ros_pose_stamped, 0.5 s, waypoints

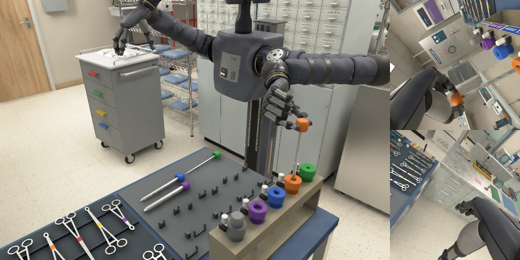R 540 6 393, 0 0 -100, 100 0 0, 96, tips 15 -12 123, 21 106 124, 4 106 125, -13 107 122, -28 104 102. L 420 588 304, 5 98 -21, -100 5 0, 12, tips 15 -27 124, 15 -64 125, 7 -45 63, -10 -42 56, -22 -42 51. Base. Camera 924 926 590, -49 -74 -46, -83 56 -3
right_pose: {position: {x: 0.5403, y: 0.0060, z: 0.3935}, orientation: {x: -0.707, y: -0.707, z: 0.000, w: 0.000}}
right_gripper: {position: 0.0960}
right_thumb: {thumb_x: 0.0149, thumb_y: -0.0120, thumb_z: 0.1231}
right_index: {index_x: 0.0211, index_y: 0.1056, index_z: 0.1242}
right_middle: {middle_x: 0.0039, middle_y: 0.1063, middle_z: 0.1253}
right_ring: {ring_x: -0.0125, ring_y: 0.1067, ring_z: 0.1216}
right_little: {little_x: -0.0281, little_y: 0.1044, little_z: 0.1022}
left_pose: {position: {x: 0.4204, y: 0.5876, z: 0.3036}, orientation: {x: -0.537, y: 0.564, z: 0.433, w: 0.454}}
left_gripper: {position: 0.0121}
left_thumb: {thumb_x: 0.0149, thumb_y: -0.0273, thumb_z: 0.1242}
left_index: {index_x: 0.0150, index_y: -0.0642, index_z: 0.1252}
left_middle: {middle_x: 0.0068, middle_y: -0.0448, middle_z: 0.0631}
left_ring: {ring_x: -0.0105, ring_y: -0.0424, ring_z: 0.0560}
left_little: {little_x: -0.0219, little_y: -0.0416, little_z: 0.0511}
base: {forward: 0.0000, left: 0.0000, turn_left: 0.000}

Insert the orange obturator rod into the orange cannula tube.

right_pose: {position: {x: 0.5403, y: 0.0060, z: 0.3934}, orientation: {x: -0.707, y: -0.707, z: 0.000, w: 0.000}}
left_pose: {position: {x: 0.4206, y: 0.5877, z: 0.2198}, orientation: {x: -0.537, y: 0.564, z: 0.433, w: 0.453}}
left_gripper: {position: 0.0000}
left_thumb: {thumb_x: 0.0162, thumb_y: -0.0455, thumb_z: 0.1188}
left_index: {index_x: 0.0176, index_y: -0.0463, index_z: 0.1195}
left_middle: {middle_x: 0.0068, middle_y: -0.0448, middle_z: 0.0630}
left_ring: {ring_x: -0.0102, ring_y: -0.0423, ring_z: 0.0560}
left_little: {little_x: -0.0213, little_y: -0.0409, little_z: 0.0512}
